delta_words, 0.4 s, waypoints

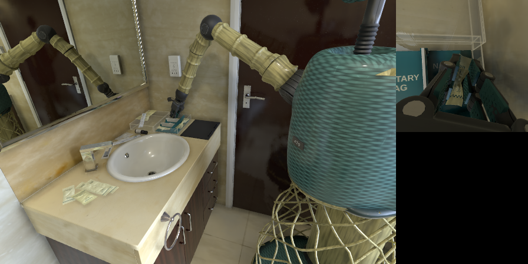R -203 594 1483, -34 84 41, 61 -13 78, 18. Base. Camera 634, -2 45 89, 100 4 0

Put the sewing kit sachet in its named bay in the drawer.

R left 3 up 47 near 3 tipaway 1 B500500500
